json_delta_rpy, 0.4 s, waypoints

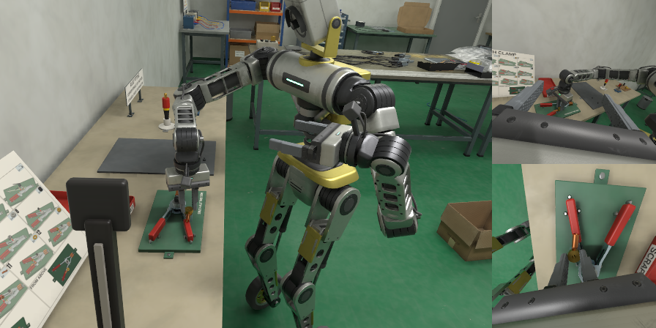R 459 3 54, -1 -1 -100, 97 -24 -1, 22. L 332 240 346, 41 -91 -7, -91 -41 2, 110. Base. Camera 802 756 648, -51 -72 -48, -83 55 6

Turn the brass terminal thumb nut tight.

{"right": {"position": {"x": 1.3, "y": 0.8, "z": -1.1}, "rotation": {"roll": 0.2, "pitch": -0.3, "yaw": -51.3}, "grip": 0.00}, "left": {"position": {"x": 0.3, "y": 0.5, "z": -0.1}}, "base": {"forward": -0.1, "left": 0.0, "turn_left": 0.0}}
